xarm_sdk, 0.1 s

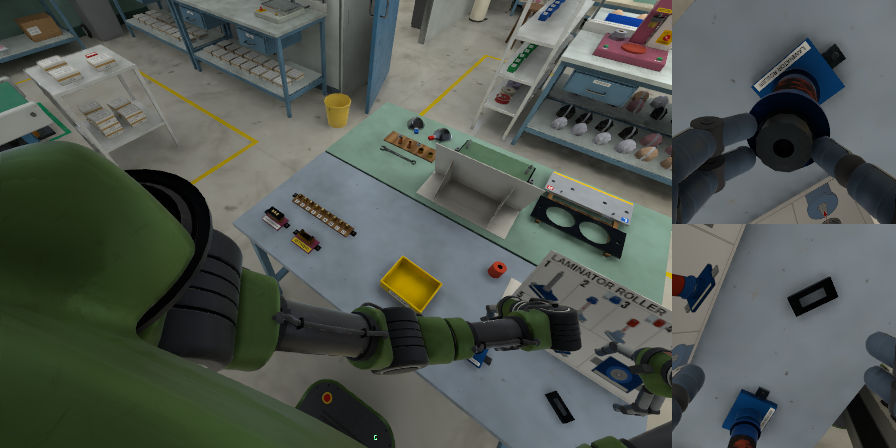R 536 -455 1081, 0 1 -100, -88 -48 0, 100, tips 0 -59 145, 12 58 146, -12 58 146. L 511 -208 1026, -8 -7 -99, 77 63 -11, 33, tips 0 25 144, 12 -25 146, -12 -25 146. Base. Camera 95 38 1829, 48 33 -81, 56 -83 0
right.set_servo_cartesian([535.9, -454.8, 1081.1, -179.8, 0.4, -61.6])
right.set_gripper_position(671)
right.move_thumb(0.0, -58.9, 145.5)
right.move_index(11.5, 57.7, 146.4)
right.move_middle(-11.5, 57.7, 146.4)
left.set_servo_cartesian([510.7, -208.3, 1026.3, -173.8, 0.0, 129.6])
left.set_gripper_position(222)
left.move_thumb(0.0, 25.3, 144.2)
left.move_index(11.5, -24.9, 146.2)
left.move_middle(-11.5, -24.7, 146.3)
base.move(0.0, 0.0, 0.0)

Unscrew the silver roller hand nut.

right.set_servo_cartesian([536.0, -454.8, 1081.0, -179.8, 0.4, -61.6])
right.set_gripper_position(674)
right.move_thumb(0.0, -59.5, 145.3)
right.move_index(11.5, 58.0, 146.4)
right.move_middle(-11.5, 58.0, 146.4)
left.set_servo_cartesian([510.6, -206.9, 1026.3, -174.7, -0.3, 92.1])
left.set_gripper_position(216)
left.move_thumb(0.0, 25.0, 144.0)
left.move_index(11.5, -25.4, 146.2)
left.move_middle(-11.5, -24.8, 146.2)
